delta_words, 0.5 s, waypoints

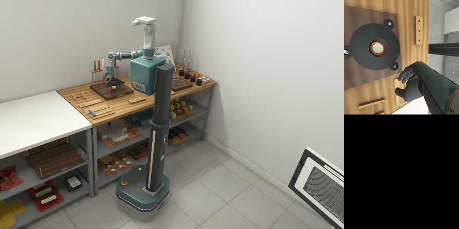R -454 1081 2234, -63 75 -19, 77 60 -21, 19, tips 15 30 125, 21 64 126, 4 64 126, -12 64 122, -27 66 109. Base. Camera 2037, 6 52 85, 99 -11 0

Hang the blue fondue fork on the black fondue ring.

R left 22 down 21 near 85 tipaway 17 ccw 21 tipright 16 close 1t500500500i500500500m500500500r500500500l500499500 B500500500
